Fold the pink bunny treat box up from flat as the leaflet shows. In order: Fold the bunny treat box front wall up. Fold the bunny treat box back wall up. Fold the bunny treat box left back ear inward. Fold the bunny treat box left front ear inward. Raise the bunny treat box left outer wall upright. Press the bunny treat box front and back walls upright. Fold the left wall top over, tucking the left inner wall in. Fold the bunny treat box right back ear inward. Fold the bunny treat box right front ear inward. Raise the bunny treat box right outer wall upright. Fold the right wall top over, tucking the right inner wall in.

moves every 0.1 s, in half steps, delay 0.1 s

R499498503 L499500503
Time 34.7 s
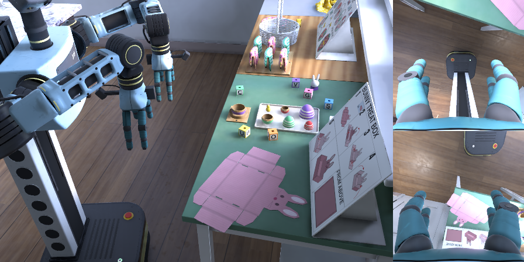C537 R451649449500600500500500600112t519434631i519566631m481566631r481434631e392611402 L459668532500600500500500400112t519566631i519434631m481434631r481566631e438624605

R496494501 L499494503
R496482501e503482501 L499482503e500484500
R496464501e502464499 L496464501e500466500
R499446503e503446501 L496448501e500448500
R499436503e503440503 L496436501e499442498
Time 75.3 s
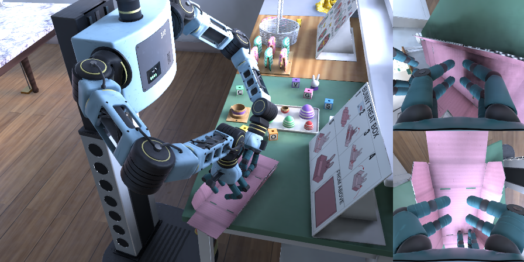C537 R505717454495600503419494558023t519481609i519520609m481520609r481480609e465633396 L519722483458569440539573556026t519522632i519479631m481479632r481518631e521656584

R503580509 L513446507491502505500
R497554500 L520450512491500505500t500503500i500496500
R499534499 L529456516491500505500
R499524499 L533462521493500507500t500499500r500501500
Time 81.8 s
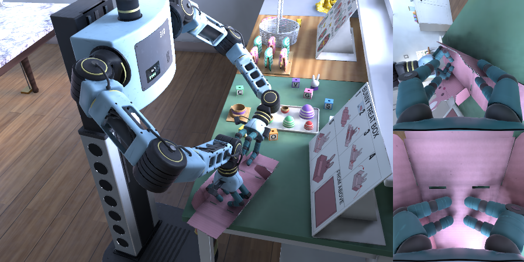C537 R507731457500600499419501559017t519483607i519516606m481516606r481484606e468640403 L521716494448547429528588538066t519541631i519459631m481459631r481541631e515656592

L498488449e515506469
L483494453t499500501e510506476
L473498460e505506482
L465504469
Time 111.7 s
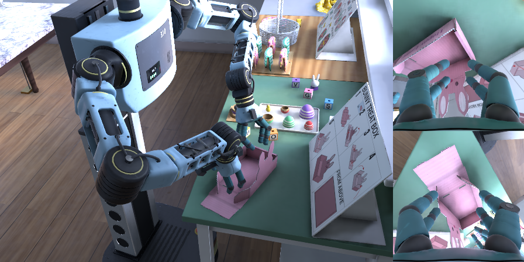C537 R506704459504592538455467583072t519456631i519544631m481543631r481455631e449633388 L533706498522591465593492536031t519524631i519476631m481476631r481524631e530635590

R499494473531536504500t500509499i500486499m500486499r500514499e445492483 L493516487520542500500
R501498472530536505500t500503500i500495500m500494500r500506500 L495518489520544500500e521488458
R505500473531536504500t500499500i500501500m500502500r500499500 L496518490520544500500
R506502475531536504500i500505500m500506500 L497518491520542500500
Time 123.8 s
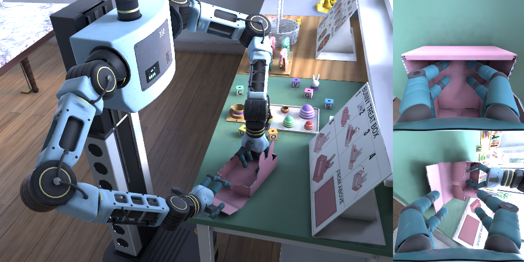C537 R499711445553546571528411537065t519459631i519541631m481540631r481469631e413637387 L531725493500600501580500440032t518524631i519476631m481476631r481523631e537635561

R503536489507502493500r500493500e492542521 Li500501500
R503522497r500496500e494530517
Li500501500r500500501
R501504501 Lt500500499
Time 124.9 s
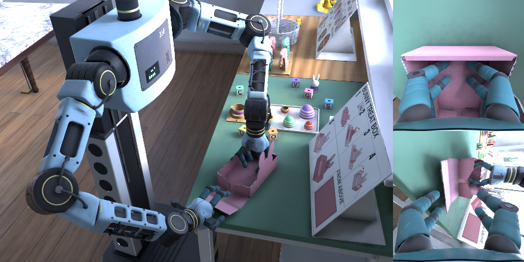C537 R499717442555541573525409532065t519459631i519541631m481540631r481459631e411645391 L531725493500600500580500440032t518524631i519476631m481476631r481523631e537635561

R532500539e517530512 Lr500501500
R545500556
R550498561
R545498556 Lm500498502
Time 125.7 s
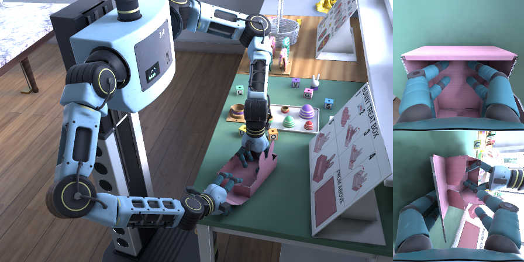C537 R510716456555541573524409533066t519459631i519541631m481540631r481458631e419653395 L531725493500600500580500440032t518524631i519476631m481476631r481524631e537635561

R510476513r500501500
R514468517
R517468520t499501500
R519472526 Li500501500
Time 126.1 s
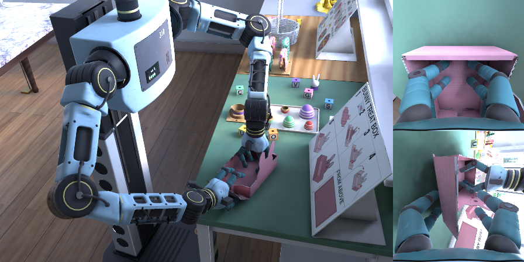C537 R511713458555541573524409533066t519458631i519541631m481540631r481458631e420652394 L531725494500600500580500440032t518524631i519476631m481476631r481524631e537635561

R519478526r500502500
R516486523 Lm500497501
R511492514
R497504497
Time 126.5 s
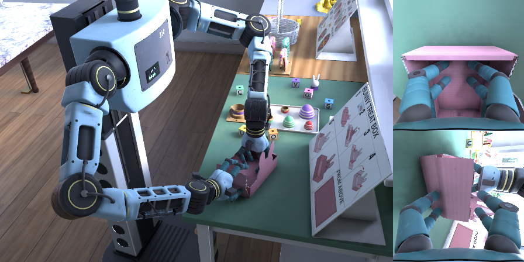C537 R514709462555541573524409533066t518458631i519541631m481540631r481458631e423651393 L531725494500600500580500440032t518524631i519476631m481476631r481524631e537635561

R484510477t501502500 Lr500502500
R459508445e458476491
R441504421t501501500
R433516412497500503500t500499500r500500499
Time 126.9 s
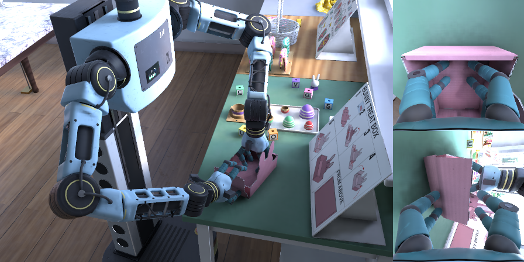C537 R512709459555541573524409533065t519460631i519541631m481540631r481459631e420650393 L531725493500600500580500440032t518524631i519476631m481476631r481524631e537635561

R437532419496500504500t500499500r500499500
R456536442r500499500
R475526465497500503500 Lr500502501
R489514486
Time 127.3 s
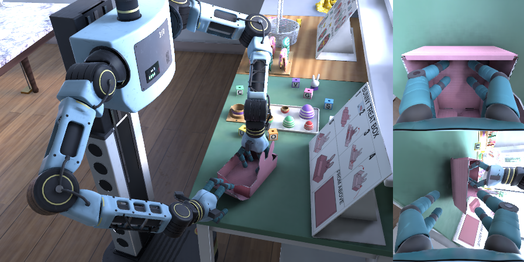C537 R501713445554543572526410534065t519459631i519541631m481540631r481459631e412645391 L531725493500600500580500440032t518524631i519476631m481476631r481524631e537635561

Lt501499500
hold
Lm500497501
hold
hold
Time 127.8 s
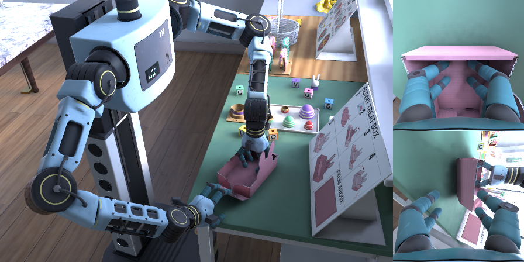C537 R500715443554544572526410535065t519459631i519541631m481540631r481459631e411645391 L531725493500600500580500440032t519524631i519476631m481476631r481524631e537635561

R499502499t500512500i500488500m500488500r500512500
R497506497
R496510496t500512500i500488500m500488500r500512500 Lt500499500
R497510497t500512500i500488500m500488500r500512500
R503506503t500512500i500488500m500488500r500512500
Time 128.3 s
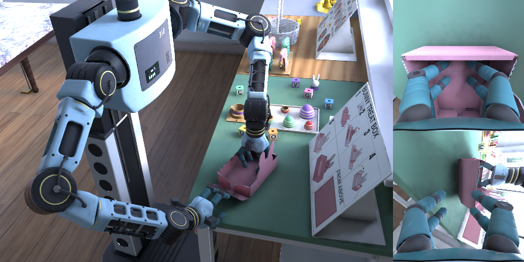C537 R499716442554544572526410535042t519471631i519530631m481529631r481470631e411645391 L531725493500600500580500440032t519524631i519476631m481476631r481524631e537635561

R510506513t500503499i500495499m500495499r500505499 Lt499500500
R523518530493500504500t500511497i500483495m500483495r500517495 Lm500496501
R537528548487500510500t500503499i500495499m500495499r500504499
R548520562486500511500t500511497i500485495m500485495r500515495
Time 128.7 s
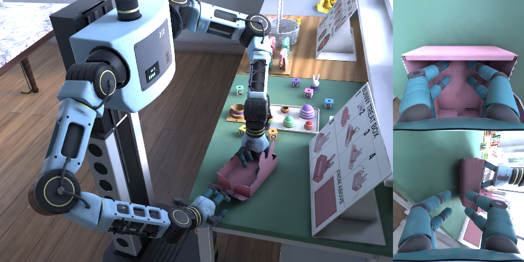C537 R501719445553546571527411537018t519482630i519517630m481517630r481483629e412647392 L531725494500600500580500440032t518524631i519476631m481476631r481524631e537635561

R552502566487500510500t500497501i500504502m500504502r500496502 Lm500496502
R545482559488500508500t500504500i500494499m500494499r500506499
R536472546490500507500t500495502i500507503m500507503r500494503 Lt500500501i500501501
R527468535490500507500i500507502m500506502
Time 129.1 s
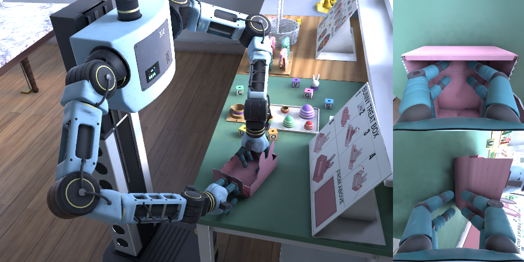C537 R509719456550554567532416543010t519485630i519512629m481512629r481487629e422649392 L531725494500600500580500440032t518524631i519476631m481476631r481524631e537635561

R523470530490500510500i500509503m500508502
R519480529483500517500i500508502m500506502
R516490526474500522500i500505502m500503501
R518496524467500526500i500504501
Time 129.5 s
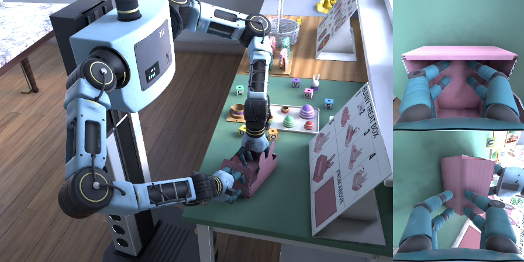C537 R513715461546562563537422550020t519482631i519519631m481517631r481483631e430645389 L531725493500600500580500440031t518524631i519476631m481476631r481524631e537635561

R518500519463502527500i500499500
R517502515460504525500 Lt501501500
R512502510458506523500i500497499
R508504509459506520500
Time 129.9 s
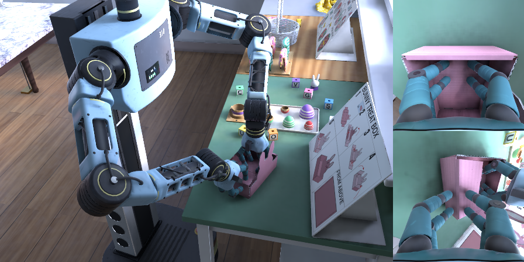C537 R515715464536580547548440564021t519482631i519520632m481519631r481482631e440644390 L531725493500600500580500440031t518524631i519476631m481476631r481524631e537635561

R507504507457506519500
R503506506456508512500i500499500m500499500
R501506507453510506500i500499500e559514532 Lt500501500r500502501
R500506508453510500500 Lm500495501
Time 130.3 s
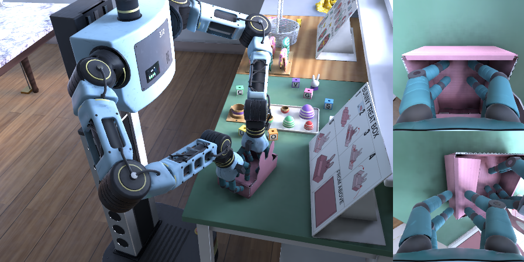C537 R515715464530592524555463575020t519482631i519518631m481519631r481482631e449647394 L531725494500600500580500440031t519524631i519476631m481476631r481524631e537635561

R500506508453510498500 Li500499500
R497504506456510489500 Li500499500
R496502507461510482500
R493502507465510475500
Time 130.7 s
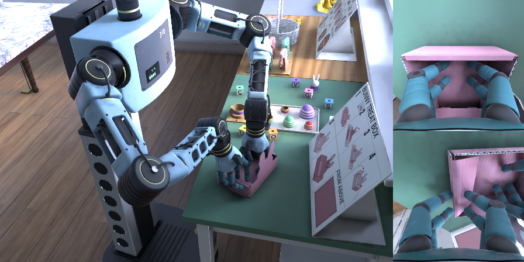C537 R516716465535594497558481579020t519482631i519518631m481518631r481482631e458649401 L531725493500600500580500440032t519524631i519476631m481476631r481524631e537635561

R493500507467508471500 Li500500501
R491500503472508468500
R490502501478508466500 Lt499502501
R487504498482508464500
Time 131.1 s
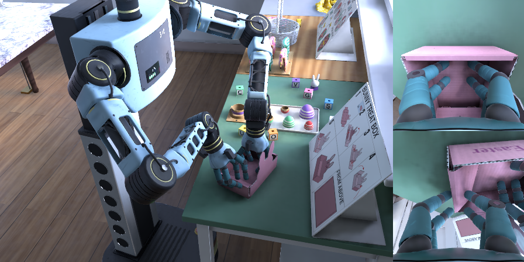C537 R515716465550584479559484579020t519482631i519518631m481518631r481482631e461654406 L531725493500600500580500440032t519524631i519476631m481476631r481524631e537635561

R487504498485508464500e494522517
R486504497485508464500e495520518 Lr500503501
R486504497487508466500 Li500500501
R490504498491504476500
